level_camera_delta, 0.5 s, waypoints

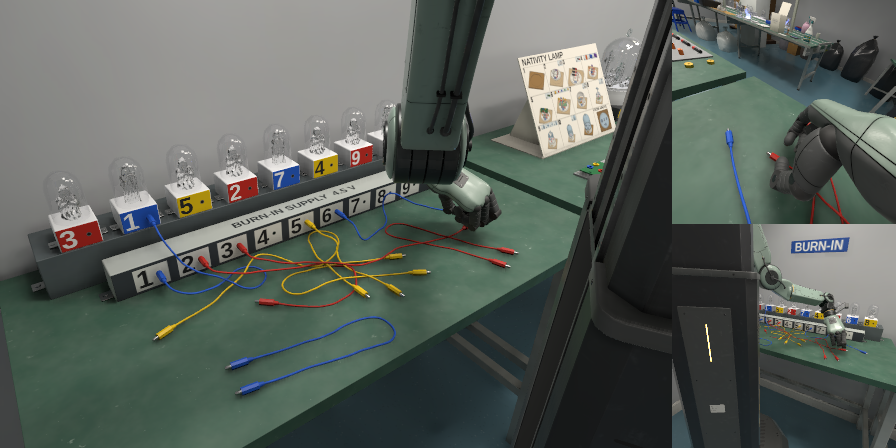R 296 529 914, 21 93 29, 80 0 -60, 11, tips 22 35 129, 23 78 130, 8 52 90, -13 49 80. Base. Camera 554, 0 51 86, 100 0 0

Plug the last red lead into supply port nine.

R505480413499569501503t500498500i500503500m500500500r500500500 B500500500
